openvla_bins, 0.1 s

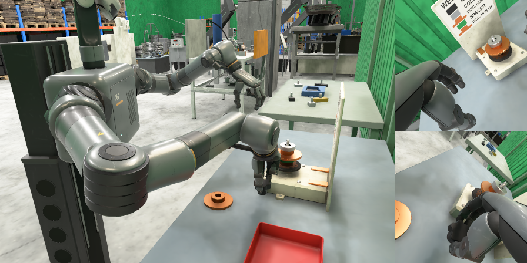R 184 146 814, 5 94 35, 43 -33 84, 38, tips 16 19 123, 26 74 125, 6 73 124, -14 43 56. L 189 -100 1080, 2 94 34, -92 -11 38, 53, tips 17 -13 124, 27 -82 125, 6 -82 124, -13 -40 66. Base. Camera 501, -4 -94 -34

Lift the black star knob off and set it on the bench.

127 137 130 128 128 128 62 128 128 128 128 128 128 128 128 128 128 128 128 134 136 113 129 134 130 163 128 128 128 128 128 128 128 128 128 128 128 128 128 128 128
